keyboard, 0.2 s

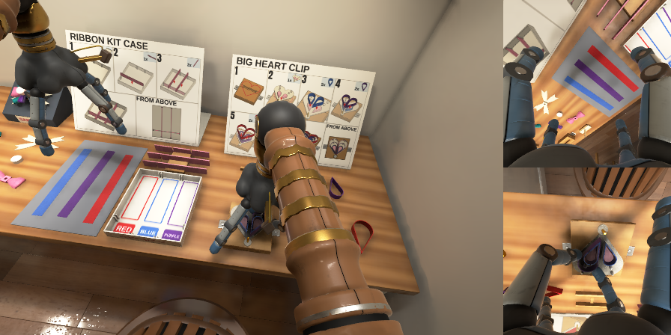R 68 525 311, 0 100 0, -66 1 75, 36, tips 0 -27 178, 140 0 163, 0 28 179, -136 0 166. L -404 410 498, 0 100 0, 98 0 -19, 195, tips 0 110 179, 110 0 179, 0 -110 179, -110 0 179. Camera 569, 6 74 67, 100 -8 0

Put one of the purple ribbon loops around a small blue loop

R> x15
